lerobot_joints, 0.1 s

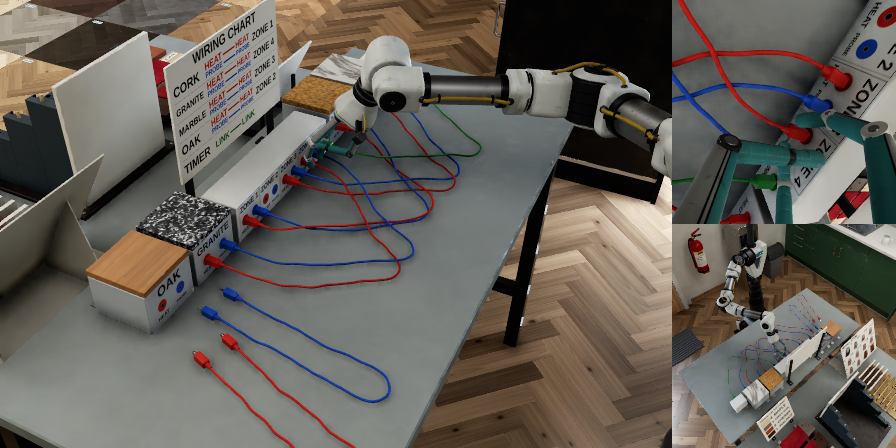R joints 68 60 -64 87 63 -68 31, 745 -481 50, 48 -4 -88, 87 -7 48, 38, tips 0 37 173, 17 10 200, -17 10 200. Torso joints 332. Base. Camera 246 740 936, 28 -73 -62, -93 -36 0
{"j1.pos": 67.9, "j2.pos": 59.9, "j3.pos": -64.2, "j4.pos": 86.9, "j5.pos": 62.8, "j6.pos": -67.9, "j7.pos": 31.2, "grip.pos": 22, "thumb_x.pos": 0.0, "thumb_y.pos": 37.1, "thumb_z.pos": 173.0, "index_x.pos": 17.1, "index_y.pos": 10.0, "index_z.pos": 199.7, "middle_x.pos": -16.9, "middle_y.pos": 9.8, "middle_z.pos": 199.6, "t1.pos": 331.7, "forward.pos": 0.0, "left.pos": 0.0, "turn_left.pos": 0.0}

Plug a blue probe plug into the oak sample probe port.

{"j1.pos": 68.8, "j2.pos": 59.4, "j3.pos": -63.9, "j4.pos": 91.4, "j5.pos": 61.5, "j6.pos": -71.5, "j7.pos": 35.6, "grip.pos": 22, "thumb_x.pos": 0.0, "thumb_y.pos": 37.3, "thumb_z.pos": 172.2, "index_x.pos": 16.9, "index_y.pos": 9.8, "index_z.pos": 199.6, "middle_x.pos": -16.7, "middle_y.pos": 9.9, "middle_z.pos": 199.6, "t1.pos": 331.8, "forward.pos": 0.1, "left.pos": -0.1, "turn_left.pos": 0.0}
